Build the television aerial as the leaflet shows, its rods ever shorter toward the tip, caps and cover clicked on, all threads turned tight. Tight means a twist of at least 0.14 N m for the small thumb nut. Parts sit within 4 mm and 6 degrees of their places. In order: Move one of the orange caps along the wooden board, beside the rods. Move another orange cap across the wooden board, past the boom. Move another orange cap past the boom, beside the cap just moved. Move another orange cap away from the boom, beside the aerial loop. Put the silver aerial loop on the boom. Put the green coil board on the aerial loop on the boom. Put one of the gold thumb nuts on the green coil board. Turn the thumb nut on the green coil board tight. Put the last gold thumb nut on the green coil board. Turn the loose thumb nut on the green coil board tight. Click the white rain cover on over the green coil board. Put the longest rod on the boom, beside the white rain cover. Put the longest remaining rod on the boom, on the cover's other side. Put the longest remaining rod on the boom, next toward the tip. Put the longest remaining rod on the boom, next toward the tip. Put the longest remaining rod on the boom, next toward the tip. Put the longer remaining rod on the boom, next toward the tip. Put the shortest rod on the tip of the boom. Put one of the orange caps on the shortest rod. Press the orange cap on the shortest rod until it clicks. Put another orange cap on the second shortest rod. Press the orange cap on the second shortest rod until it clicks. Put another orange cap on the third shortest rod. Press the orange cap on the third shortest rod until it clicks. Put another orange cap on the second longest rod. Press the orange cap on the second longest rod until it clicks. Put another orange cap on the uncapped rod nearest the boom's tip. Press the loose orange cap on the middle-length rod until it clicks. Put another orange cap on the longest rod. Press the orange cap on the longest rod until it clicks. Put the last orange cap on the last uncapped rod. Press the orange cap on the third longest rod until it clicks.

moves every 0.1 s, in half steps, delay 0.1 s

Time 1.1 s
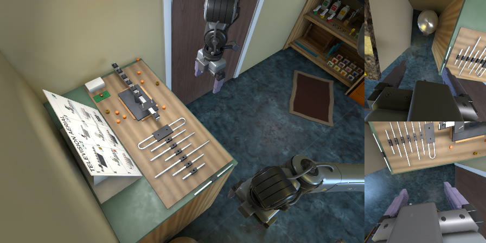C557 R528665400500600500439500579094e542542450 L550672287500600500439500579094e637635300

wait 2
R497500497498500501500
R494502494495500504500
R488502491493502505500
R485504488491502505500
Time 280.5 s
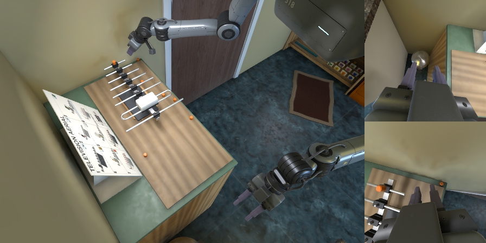C557 R439712494453584528551500586025e553650467 L553692291447577463443500582044e669639336

R521516527510534513500
R521520530512532511500
R517528532512532511500
R511540533511530510500
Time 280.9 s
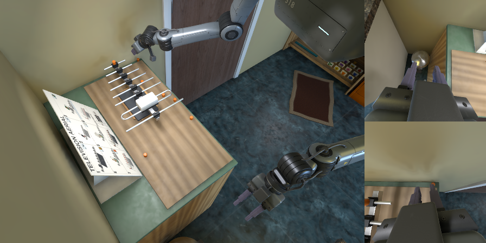C557 R443717500454576546571500571025e553650466 L554692291447577463443500582044e669639336

R506550532510524508500
R501546525506514506500
R498536515502506503500
R497520507500502500500
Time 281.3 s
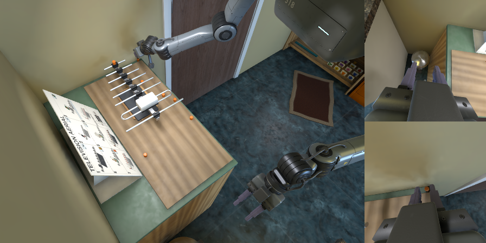C557 R444727506457572555579500561025e545649464 L553692291447577463443500582044e669639336

R498506501
hold
hold
R496512505
R494526509
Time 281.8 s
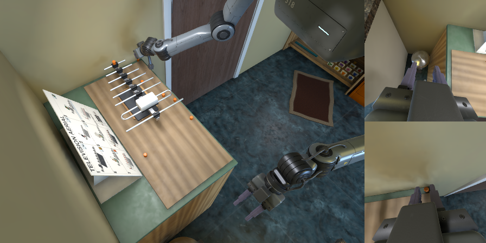C557 R444728506458572555579500561025e544648464 L553692291447577463443500582044e669639336

R490532511
R490536511
R490534511
R494526509
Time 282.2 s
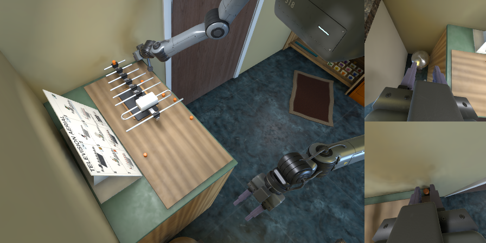C557 R442735508458572555579500561025e534644463 L553692291447577463443500582044e669639336

R498514504
hold
hold
R500500500500500500475
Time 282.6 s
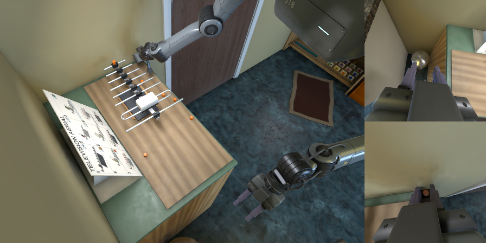C557 R441738509458572555579500561025e532643463 L553692291447577463443500582044e669639336

hold
hold
hold
hold
hold
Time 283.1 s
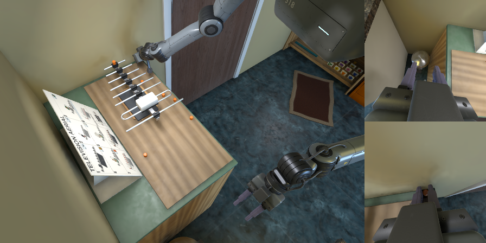C557 R441738509458572555579500561015e532643463 L553692291447577463443500582044e669639336

hold
hold
R501484497
R504466491
R507444477500492500500
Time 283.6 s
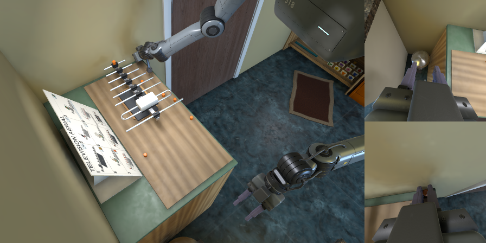C557 R441734508458572555579500561015e536645463 L553692291447577463443500582044e669639336

R505426459500484500500
R496424448500476500500
R485430441501466502500
R478442441501462502500
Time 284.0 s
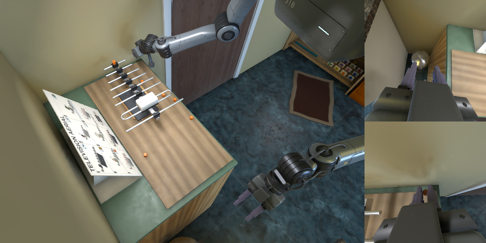C557 R440718498448572546567500575015e552650466 L553692291447577463443500582044e669639336

R476452442500462500500
R474458443500462500500
R475460445500462500500e515498521
R475462445500462500500e510498520
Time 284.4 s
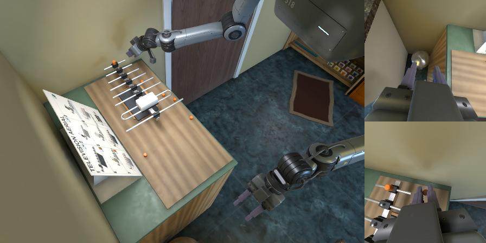C557 R435708485437572530543500590015e558650469 L553692291447577463443500582044e669639336

R475462445500462500500
R475462445500462500500
R477462444498462501500
R477468444498464501500
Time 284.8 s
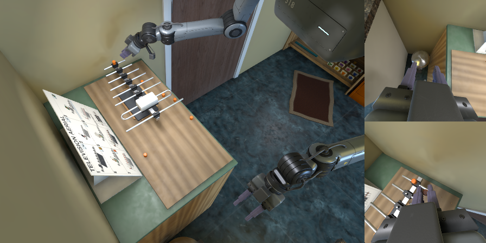C557 R430700472431572510515500599015e558650471 L553692291447577463443500582044e669639336

R478478445499464498500
R481496451499466498500
R485516460500472500500
R491530475498484501500
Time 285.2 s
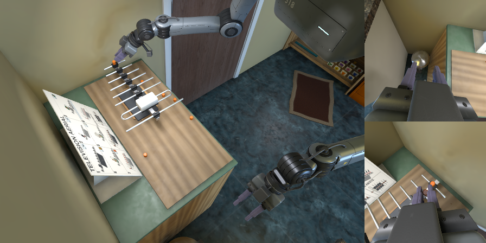C557 R426699462431572493490500600015e553649471 L553692291447577463443500582044e669639336

R497534488498492501500
R500522496
R500508500
hold
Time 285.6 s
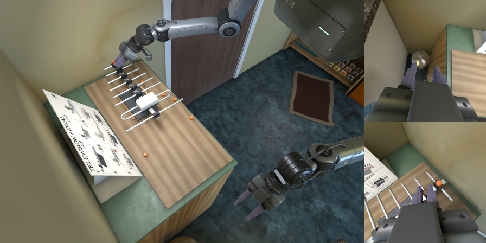C557 R425704460431572490486500599015e552649471 L553692291447577463443500582044e669639336

hold
R498506501
R498514501
R500516500
R500512500
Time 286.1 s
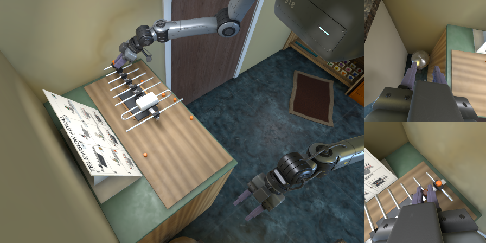C557 R425706460431572490487500599015e551649471 L553692291447577463443500582044e669639336

R500508500
R500508500502500499500
R500506500
hold
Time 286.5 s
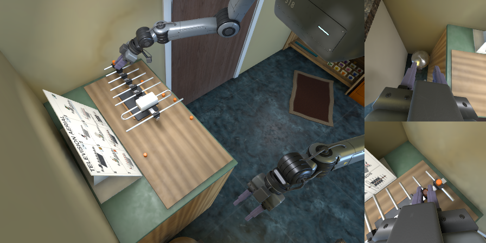C557 R425707460431572491487500599015e551649471 L553692291447577463443500582044e669639336

hold
R500506500
R500510500
R500512500
R501518502
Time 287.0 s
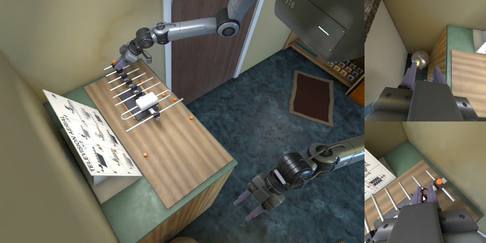C557 R425708460431572491486500599015e551649471 L553692291447577463443500582044e669639336

R501524502
R501528502
hold
R503524501
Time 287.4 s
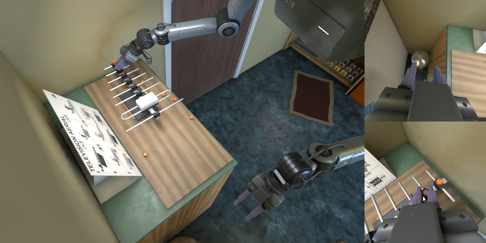C557 R425708460430571490486500599015e551649471 L553692291447577463443500582044e669639336

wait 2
R503518501
R503512501
R503506501
R503500501
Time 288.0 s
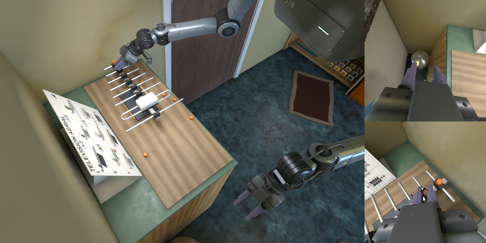C557 R425708460431571491486500599015e551649471 L553692291447577463443500582044e669639336

hold
R501500502
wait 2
R501500502500500500510
R501502502500500500509
hold
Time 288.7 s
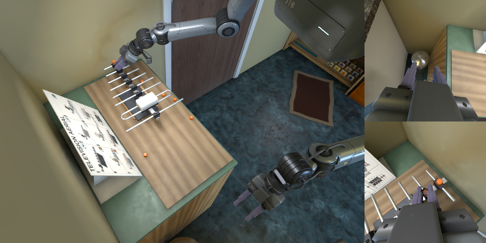C557 R425708460431572491486500599015e551649471 L553692291447577463443500582044e669639336

hold
hold
hold
hold
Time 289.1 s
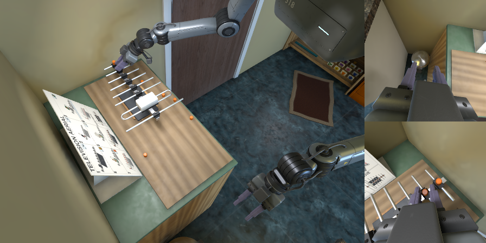C557 R425709460431572491487500599024e551649471 L553692291447577463443500582044e669639336

hold
R499484498
R499472498500500500476
R500476500500500496500
R503488501501500490500
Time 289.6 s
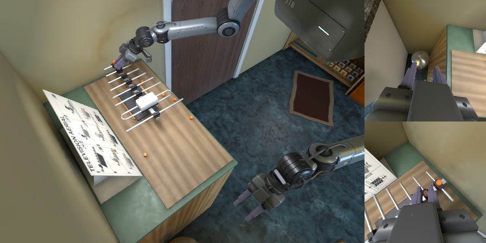C557 R425705460431572491486500599015e551649471 L553692291447577463443500582044e669639336

R500496500502500480500
R500502500504500472500
R500504500505500466500
R503506501506500464500
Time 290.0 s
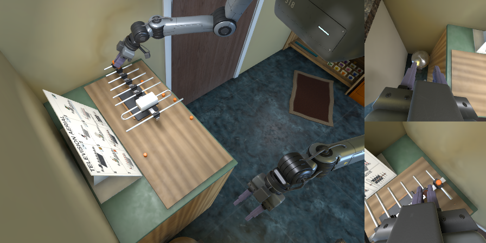C557 R425704460444583492487500599014e543647470 L553692291447577463443500582044e669639336

R506508501506500464500
R506508501506500464500
R506508501505500462500
R506508501505500462500
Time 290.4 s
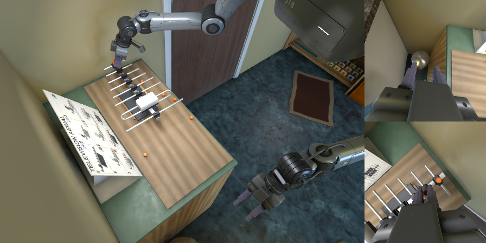C557 R426705460469595496486500599014e529641465 L553692291447577463443500582044e669639336

R504506500506500464500
R504504500506500468500
R503502501504500476500
R503502501502500485500
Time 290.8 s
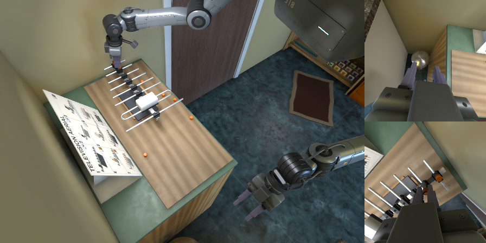C557 R426706460495600500486499599014e515632463 L553692291447577463443500582044e669639336

R503500501500500493500
hold
R499504498500500500500
R497508499
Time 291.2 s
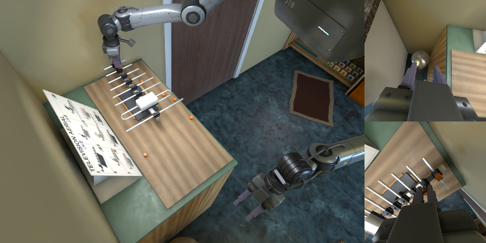C557 R427706461500600500486500599014e513631463 L553692291447577463443500582044e669639336

R497510499
R497514499
hold
hold
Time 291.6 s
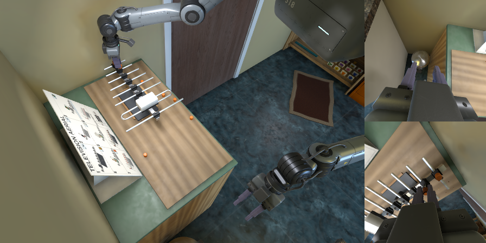C557 R428707461502600500486500599014e512630463 L554692291447577463443500582044e669639336

R492506498
hold
hold
R491506496
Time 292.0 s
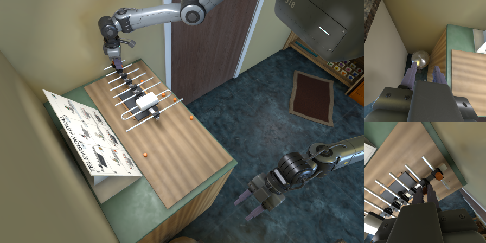C557 R428708461502600501486500599014e513630463 L554692291448577463443500582044e669639336

R492512495
R494516494
R496518493
R496518493
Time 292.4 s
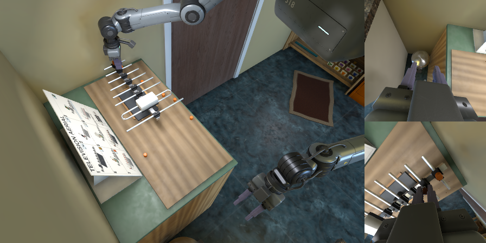C557 R428709461502600501486499599015e512630463 L553692291447577463443500582044e669639336

hold
R497508495
R495504496
R494498499
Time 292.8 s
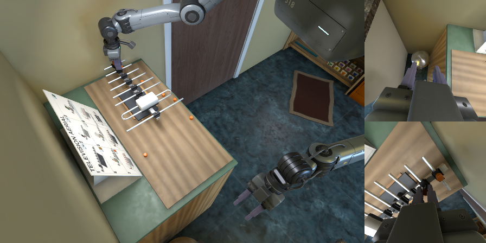C557 R428709461501600501486499599015e512630463 L553692291447577463443500582044e669639336

R493494500
R493492500
R498496501
hold
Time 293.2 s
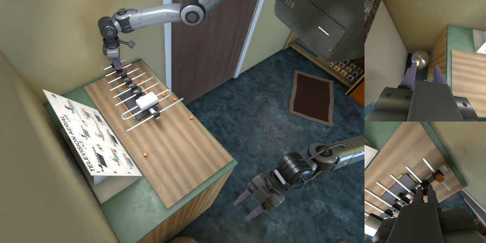C557 R427708460500600500486500599015e513630463 L553692291447577463443500582044e669639336

hold
R500500500500500500508
hold
hold
hold
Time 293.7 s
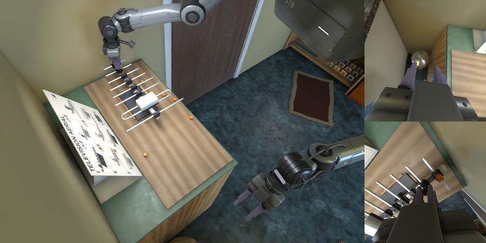C557 R427708461500600500486500599015e513630463 L553692291447577463443500582044e669639336

R497500499
R494498499500500500508
hold
R496498500
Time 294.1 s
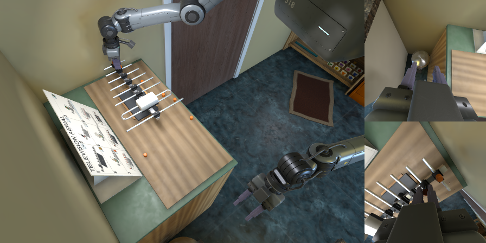C557 R426708460500600500486500599015e512630463 L553692291447577463443500582044e669639336

R496498500
hold
hold
hold
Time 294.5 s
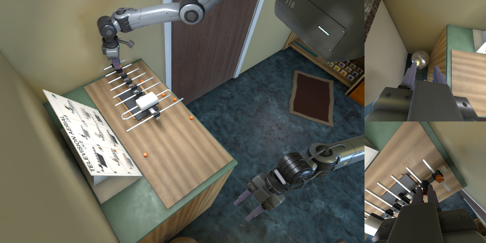C557 R426708460500600500486500599015e512629463 L553692291447577463443500582044e669639336

R496500500
R493500500
R490498499
R493498500500500500508
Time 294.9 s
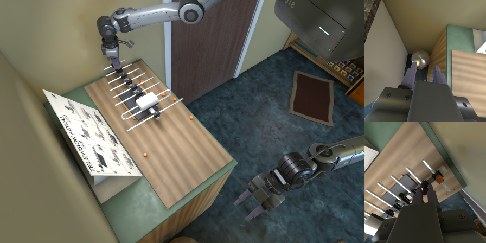C557 R425707460500600500487500599016e510628462 L553692291447577463443500582044e669639336

R496500500
hold
hold
hold
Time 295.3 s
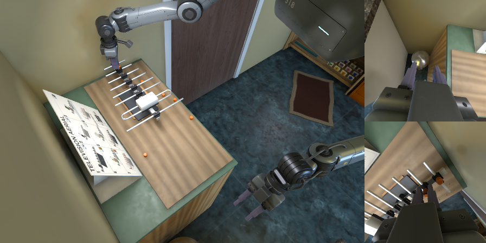C557 R424707460501600500487500599015e510627462 L553692291447577463443500582044e669639336

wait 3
R497502499
R494504499
R494506499
R497506499
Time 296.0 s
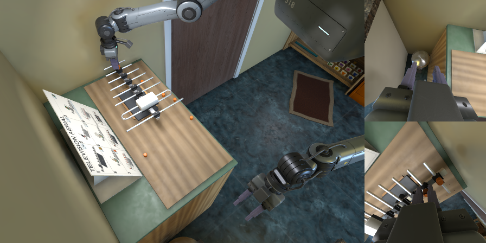C557 R424708460500600500487500599016e508626462 L553692291447577463443500582044e669639336

R500506500
hold
hold
R500502500500500500511
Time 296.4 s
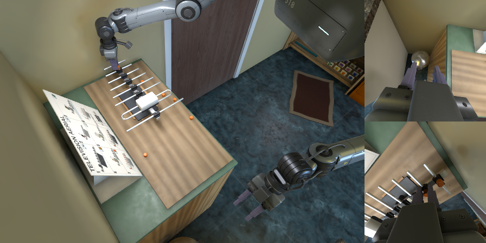C557 R424709460500600500487500599015e508626462 L553692291447577463443500582044e669639336

hold
hold
hold
hold
hold
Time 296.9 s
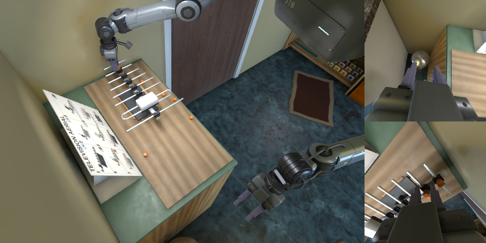C557 R424709460500600500487500599026e508626462 L553692291447577463443500582044e669639336

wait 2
R500492500
R500484500
R504484500
R510488501
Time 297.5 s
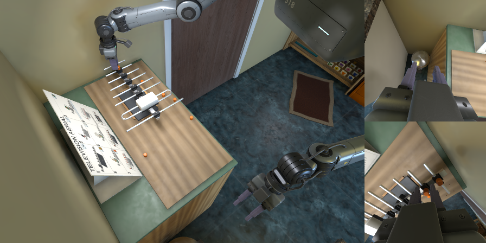C557 R424706460500600500487500599026e509627462 L553692291447577463443500582044e669639336

R514494503
R514500503
R511502503
hold
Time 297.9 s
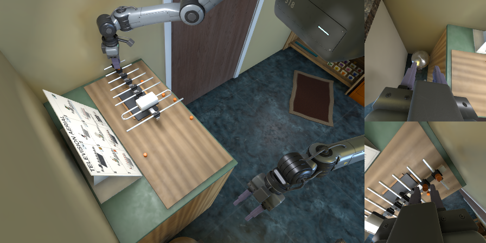C557 R427706461500600500487500599026e513630463 L553692291447577463443500582044e669639336

hold
R499500498500500500474
hold
R500500500
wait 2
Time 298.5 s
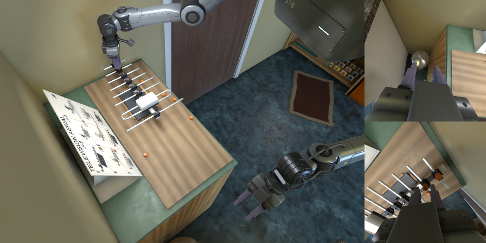C557 R427706460500600500487500599021e513630462 L553692291447577463443500582044e669639336

hold
hold
hold
hold
R500504500
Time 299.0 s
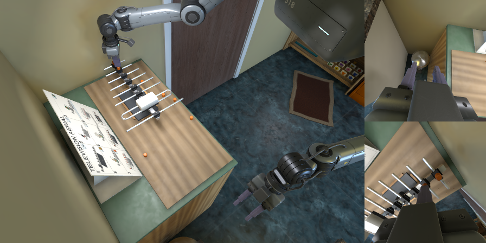C557 R427706460500600500487500599000e513630462 L553692291447577463443500582044e669639336

R500508500
R500510500
R500510500
hold
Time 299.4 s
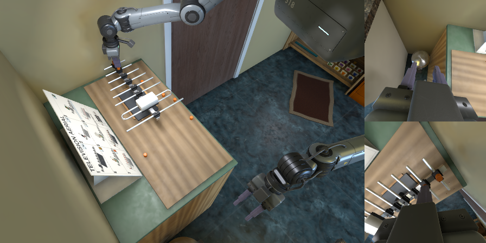C557 R426707460500600500486500599000e512630463 L553692291447577463443500582044e669639336

hold
R502512499
R503518498
R505524497
R507528496
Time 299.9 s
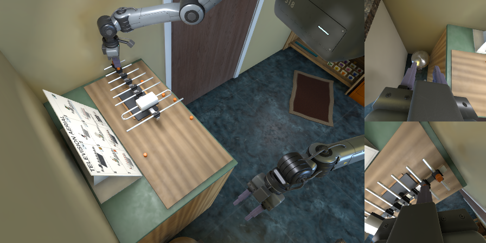C557 R426707460501600500487500599000e512629462 L553692291447577463443500582044e669639336

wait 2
R505522497
R503516498
R502510499
R501506502499500503500
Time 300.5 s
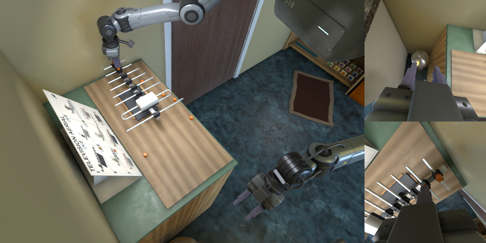C557 R426707460501600500486500599000e512630462 L553692291447577463443500582044e669639336

hold
hold
hold
R500502500
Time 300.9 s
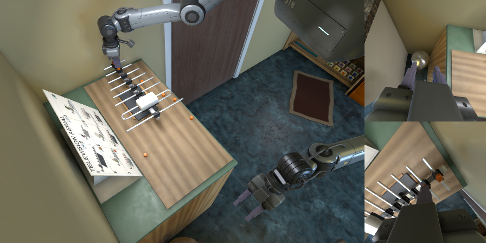C557 R427707460500600500486500599000e512630463 L553692291447577463443500582044e669639336

R501492502
R504480502499498503500
R515478505498494508500
R530486510498488515528
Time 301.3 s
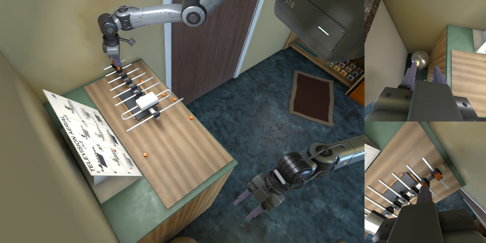C557 R428704461497600499484500599000e517634463 L553692291447577463443500582044e669639336

R544502515497484521500
R552512520494480525500
R555518520492478526500
R555520520492478526500
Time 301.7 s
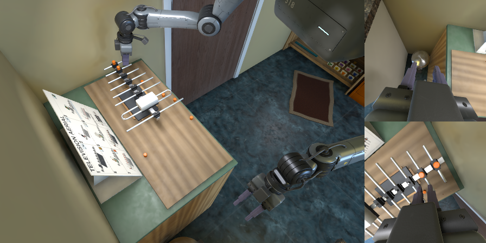C557 R439705465480598494470500595028e536645464 L553692291447577463443500582044e669639336

R554520518490478525500
R554520518490478525500
R553522517487478525500
R552526515487478525500
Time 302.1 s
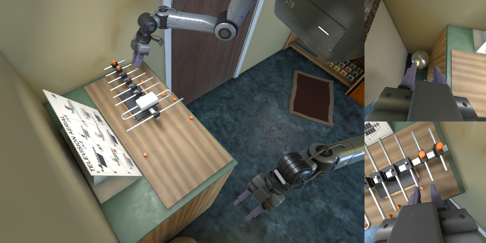C557 R451710469463591481454500589028e554650467 L553692291447577463443500582044e669639336

R547532508487480525500
R540540504486480523500
R520554495487482517500
R503560486490486514500
